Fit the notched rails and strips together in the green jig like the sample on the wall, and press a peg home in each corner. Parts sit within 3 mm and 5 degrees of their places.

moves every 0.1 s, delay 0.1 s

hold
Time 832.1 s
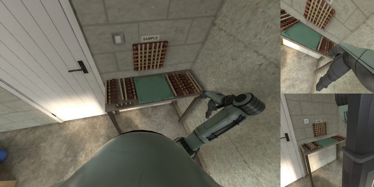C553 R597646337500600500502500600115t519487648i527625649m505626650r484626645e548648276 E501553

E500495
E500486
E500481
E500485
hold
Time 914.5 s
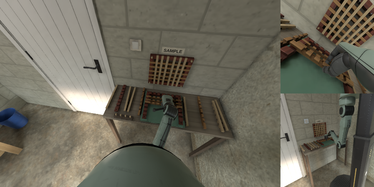C549 R546686383505596529516471594002t521542649i521572650m508554576r487552568e506665264 E501549

R500501497
R499501496
R499501496499500500500
R499501496498500500500
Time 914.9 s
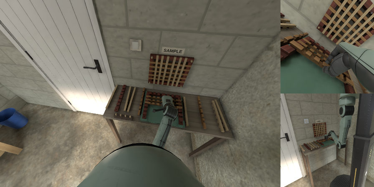C549 R546687382506596528516471594002t520542649i521572650m508554576r487552568e506666263 E501549

R500501498496500500500
R500501501492500501500
R500501503489500502500
R501502503488500502500
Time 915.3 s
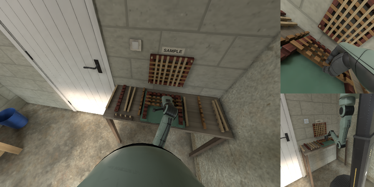C549 R546688382505598520517480596002t520543649i521573650m508554576r487552568e508664268 E501549

R501501504489500502500
R501501503492500502500
R500502502494500501500
hold
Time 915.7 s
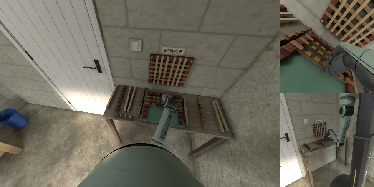C549 R546689382502600506517494598002t520542649i521572650m508554576r487552568e511662275 E501549

hold
R500499500500500500500
hold
Rt500508498i501491498
R500500501t500503499i500497499
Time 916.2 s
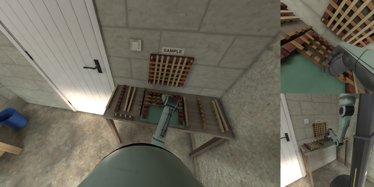C549 R546689382502600504517496598002t520542649i521572650m508554576r487552568e511662276 E501549

R500501501t500499500i500501500
hold
Rt501500500i500501500
Rt501500500i500501500
Rt501498500i500502500
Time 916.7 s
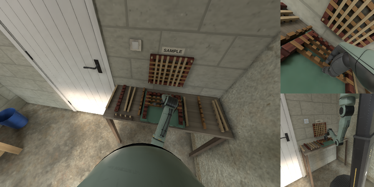C549 R546689383502600504517496598005t521540649i521574650m508554576r487552568e511662276 E501549

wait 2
Rt500498500i499500500m500499503r500499503
R500499500t499499500m500500505r500499506
R500496499m500499509r500499506
R500492500i500499500m500499508r500499507
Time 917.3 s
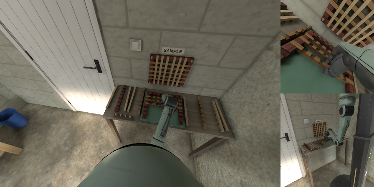C549 R546689382502600504517496598008t521538649i521576650m508554579r487551572e511662276 E501549

R500486500m500501505r500499505
R502481500500501500500m500500503r500498505
R515478498500509500500m500500503
R530478496500517501500m499500502r500499502
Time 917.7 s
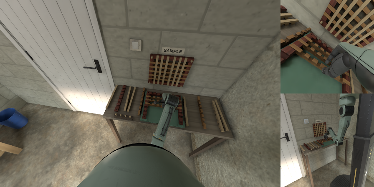C549 R547682382502600504519496598007t520537649i521575650m508553586r487549578e513661278 E501549

R543486494500524501500m499500502
R552494494499529500500m500500502
R555499494499531500500
R555500493500531499500
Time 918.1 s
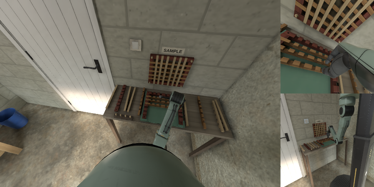C549 R567677380502600503555497584007t520537649i521575650m508553589r487548580e518658283 E501549

R554500493500532499500
R554500493500532499500
R555500493499531499500
R555500493499531499500
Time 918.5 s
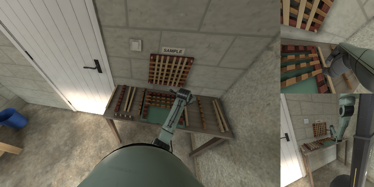C549 R591677377502600502587497549007t520537649i521575650m508553590r487548580e525653291 E501549

R555501494500531499500
R553503494500531499500
R547507494500527499500
R540512495499523498500
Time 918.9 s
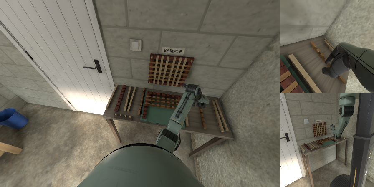C549 R614678374502600501600498505007t520537649i521575650m508553590r487548580e537642301 E501549

R531516496499518498500
R519519497500511499500
R510516498500506499500
R503508499
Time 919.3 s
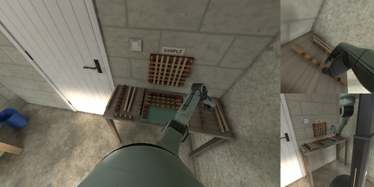C549 R626685372503600499598497481007t520537649i521575650m508553590r487548580e542634306 E501549

hold
hold
hold
R500506501
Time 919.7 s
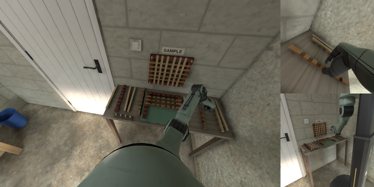C549 R627686372504600499598496480007t520537649i521575650m508553590r487548580e542635306 E501549

R500511501
R500512501
R500509501
R500507500
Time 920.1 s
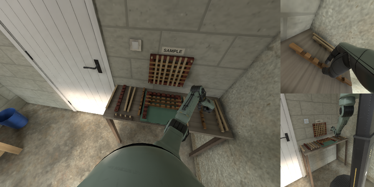C549 R627691373504600499598496481007t520537649i521575650m508553590r487548580e542634306 E501549

R500504500
R500503500
R500501500
hold
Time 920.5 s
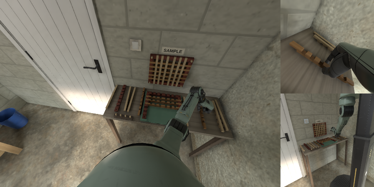C549 R627692373504600499598496481007t520537649i521575650m508553590r487548580e542634306 E501549

hold
Rt499503500i500497500
Rt500506500i501494500
Rt500506500i501494500
Rt500501499i500498499
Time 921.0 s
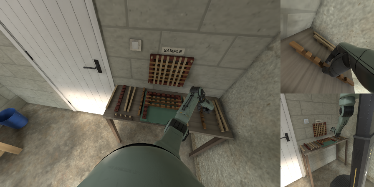C549 R627692373504600499598496481003t520540649i521572651m508553590r487548580e542634306 E501549

Rt500505498i501494498m500500499r500500499
Rt500509497i501490497m500499496r500500497
R500499500t501512496i502488496r500500496
R500496500m500500496
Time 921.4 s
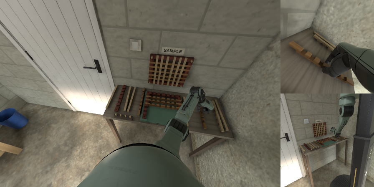C549 R627692373504600499598496481002t519541649i521571650m508552587r487548577e542634306 E501549

R500491500t502512497m500500496r500500497
R500485500m500500496r500500497
R499480500500499500500m500500496r500500497
R491473500500495500500m500500496r500501497
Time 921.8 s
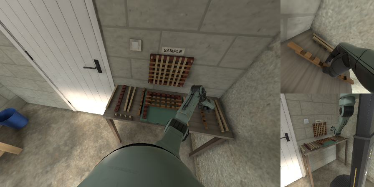C549 R627686373504600499598496481002t519541649i521571650m508552582r487548573e542635306 E501549

R482470500500490499500m500500496r500501497
R471479499500485497500
R464491500500482497500m500500497r500501497
R460498500500479497500
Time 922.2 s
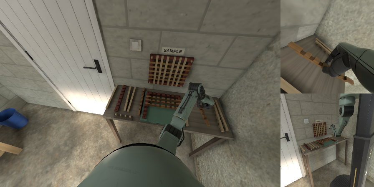C549 R615677373507600501600493502001t520541649i521571650m508553578r487550570e534644299 E501549

R458500500500477496500m500501498r500501498
R456501499500477496500
R455501499501477497500m500501499r500501499
R455501500502476497500
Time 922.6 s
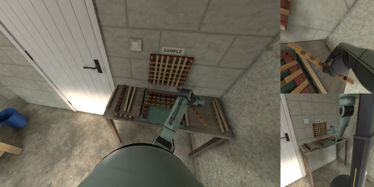C549 R597677373513599505593486535002t520541649i521571650m508554576r487551568e522656286 E501549

R456501500502476497500
R456501499502476498500
R456502499503476498500
R457501499503477498500
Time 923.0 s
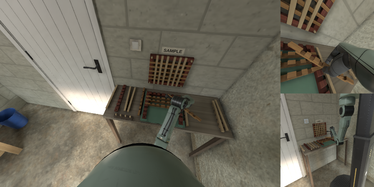C549 R578677373514598513573480565002t520541649i521571650m508554576r487551568e512663273 E501549

R457501500503477498500
R456501500503476499500
R457501499504476499500
R460501499504477499500
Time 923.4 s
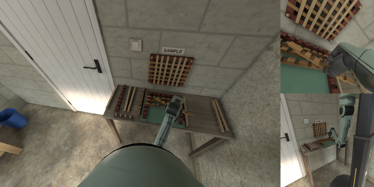C549 R559677373512597522545475585002t520541649i521571650m508554576r487551568e506666263 E501549

R463502500504479500500
R470504500503484501500
R479505500502489501500
R489506500501493501500
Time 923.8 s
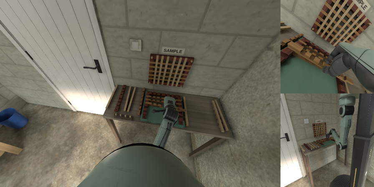C549 R545678373506596529523471593002t520541649i521571650m508554576r487551568e503667257 E501549

R496508500
R500507500
R500505500
R500503500
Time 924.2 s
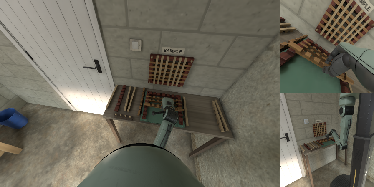C549 R544681373505596529521471593002t520541649i521571650m508554576r487551568e503667256 E501549

hold
R500500500
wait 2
R500503500
R500507501499500499500
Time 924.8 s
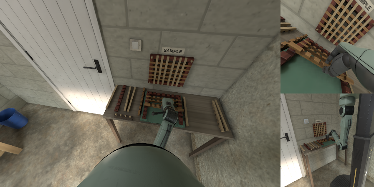C549 R544682373505596529521471593002t520541649i521571650m508554576r487551568e503667256 E501549

R500509501
R500509500
R500508499
R500506499
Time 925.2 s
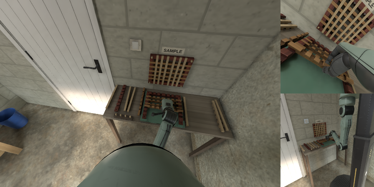C549 R544686373506596528521471594002t520541649i521571650m508554576r487551568e502667255 E501549

R499504499
R499502498
R499501496
R499502495
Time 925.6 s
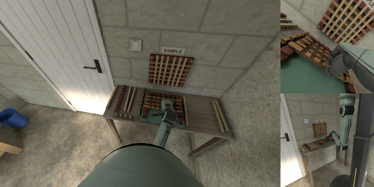C549 R544687372506596528521471593002t520541649i521571650m508554576r487551568e502667254 E501549

R500501496498500500500
R500500498497500500500
R500501500493500501500
R500501502490500502500
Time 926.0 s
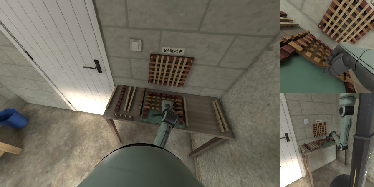C549 R544688371505597523521476595002t520542649i521572650m508554576r487551568e502667256 E501549

R500502503488500502500
R501502504489500502500
R501502503491500502500
R500502502493500501500
